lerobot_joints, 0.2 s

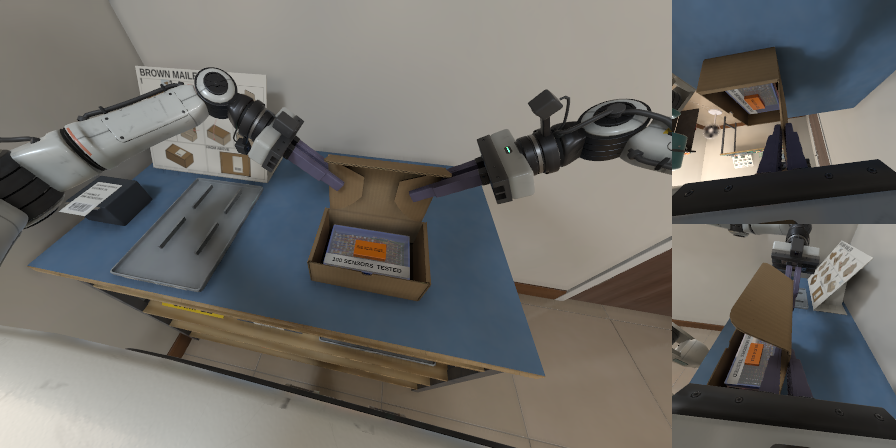R joints 100 48 -107 90 -31 52 -72, 508 -71 176, 0 82 -57, 100 -1 0, 10. L joints 77 50 -73 89 127 -65 -61, 508 90 175, -1 -82 -58, 100 -1 0, 8. Torso joints 313. Base. Head 12 50. Camera 145 16 477, 63 13 -77, 21 -98 0
{"right_j1.pos": 100.2, "right_j2.pos": 48.3, "right_j3.pos": -106.9, "right_j4.pos": 90.2, "right_j5.pos": -30.9, "right_j6.pos": 51.9, "right_j7.pos": -72.1, "right_grip.pos": 8, "left_j1.pos": 76.5, "left_j2.pos": 49.7, "left_j3.pos": -72.5, "left_j4.pos": 88.8, "left_j5.pos": 127.0, "left_j6.pos": -65.5, "left_j7.pos": -61.1, "left_grip.pos": 6, "t1.pos": 312.5, "forward.pos": 0.0, "left.pos": 0.0, "turn_left.pos": 0.0, "pan.pos": 12.0, "tilt.pos": 50.1}

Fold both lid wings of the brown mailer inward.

{"right_j1.pos": 99.9, "right_j2.pos": 46.7, "right_j3.pos": -106.7, "right_j4.pos": 89.2, "right_j5.pos": -31.1, "right_j6.pos": 51.0, "right_j7.pos": -71.7, "right_grip.pos": 5, "left_j1.pos": 76.5, "left_j2.pos": 47.9, "left_j3.pos": -72.5, "left_j4.pos": 87.4, "left_j5.pos": 126.7, "left_j6.pos": -65.2, "left_j7.pos": -61.2, "left_grip.pos": 7, "t1.pos": 312.4, "forward.pos": 0.0, "left.pos": 0.0, "turn_left.pos": 0.0, "pan.pos": 12.0, "tilt.pos": 50.0}
